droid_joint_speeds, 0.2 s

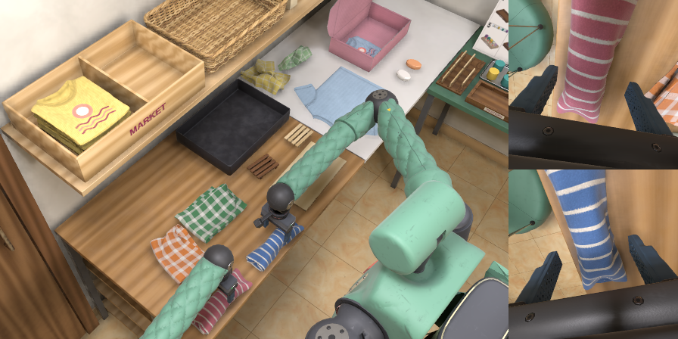R joints 79 42 -98 132 73 -85 -2, 520 -82 888, 0 0 -100, 100 6 0, 80. L joints 68 59 -87 137 71 -88 171, 506 208 887, 0 0 -100, 100 5 0, 80. Torso joints 695. Base. Camera -25 700 2474, 39 -46 -80, -73 -68 4

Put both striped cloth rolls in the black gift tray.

[-0.15, -0.03, -0.09, -0.07, -0.20, 0.08, -0.01, 0.28, -0.16, -0.02, -0.08, -0.06, -0.21, 0.10, -0.02, 0.27, -0.001, 0.000, 0.000, 0.00]
